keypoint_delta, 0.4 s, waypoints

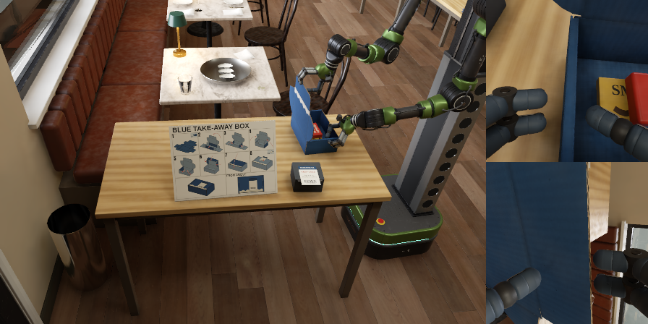R 290 896 1581, -79 59 -15, -58 -81 -12, 42, tips 0 -30 129, 12 29 131, -12 29 131. L 419 1104 1464, -70 71 -13, -19 0 98, 31, tips 0 24 128, 12 -24 130, -12 -24 130. Base. Camera 1173, 2 65 76, 100 -3 0

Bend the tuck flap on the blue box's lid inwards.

R488509499502503500497496498t500501500i500498500m500498500 L497515500502501492499501507t500496500i500504500m500504500 B500500500
